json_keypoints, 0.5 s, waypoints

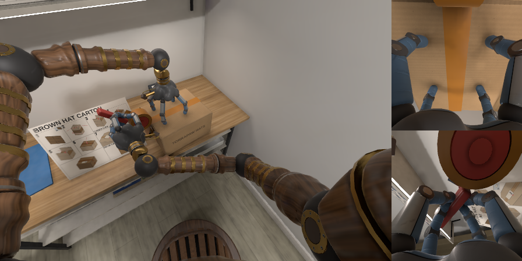R 633 238 276, 90 43 1, -39 82 -41, 17, tips 0 -16 173, 17 16 173, -2 20 175, -16 -12 174. L 739 20 192, 0 0 -100, 33 95 0, 156, tips 0 88 179, 88 0 179, 0 -88 179, -88 0 179. Base. Camera 111 -13 779, 61 -11 -78, -18 -98 0
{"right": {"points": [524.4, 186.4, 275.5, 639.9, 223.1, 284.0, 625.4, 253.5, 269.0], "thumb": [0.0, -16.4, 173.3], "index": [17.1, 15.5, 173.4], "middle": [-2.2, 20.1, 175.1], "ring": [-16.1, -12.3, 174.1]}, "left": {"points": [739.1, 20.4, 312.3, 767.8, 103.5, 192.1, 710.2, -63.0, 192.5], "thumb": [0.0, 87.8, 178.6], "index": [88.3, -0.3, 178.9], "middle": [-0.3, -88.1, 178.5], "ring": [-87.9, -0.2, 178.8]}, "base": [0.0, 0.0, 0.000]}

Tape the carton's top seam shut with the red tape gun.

{"right": {"points": [506.4, 227.1, 287.5, 619.1, 269.3, 293.4, 610.4, 287.8, 283.8], "thumb": [-4.0, 0.6, 162.3], "index": [-5.1, -17.5, 158.0], "middle": [6.5, -13.9, 149.1], "ring": [9.2, 17.0, 156.1]}, "left": {"points": [738.3, 22.4, 309.5, 767.7, 105.0, 189.2, 709.8, -61.4, 189.8], "thumb": [0.0, 87.9, 178.6], "index": [89.4, 2.2, 178.4], "middle": [-0.7, -87.9, 178.8], "ring": [-87.2, 0.0, 179.2]}}
